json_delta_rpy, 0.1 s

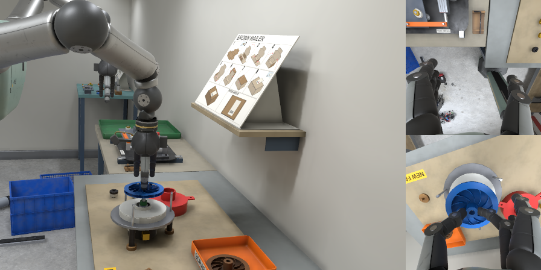R 494 -234 174, 0 -1 -100, 11 99 -1, 17, tips 0 -21 144, 23 77 146, 0 14 146, -23 78 145. L 398 392 312, 0 0 -100, 0 -100 0, 126, tips 0 76 145, 23 -74 147, 0 -74 147, -23 -74 147. Base. Camera 372 -1280 572, 25 94 -23, 97 -24 8

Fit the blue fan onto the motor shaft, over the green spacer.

{"right": {"position": {"x": 0.1, "y": -0.4, "z": -0.3}, "grip": 0.02}}
